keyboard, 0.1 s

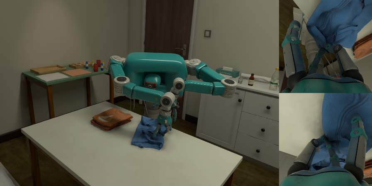R 148 634 1122, -7 100 5, -72 -9 69, 0, tips 0 -6 126, 76 0 122, 0 7 128, -79 0 121. L 175 583 1283, -33 94 7, -45 -9 -89, 0, tips 0 4 123, 76 0 121, 0 -8 121, -85 0 118. Base. Camera 655, 1 33 94, 100 -3 0

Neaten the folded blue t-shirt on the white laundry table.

-
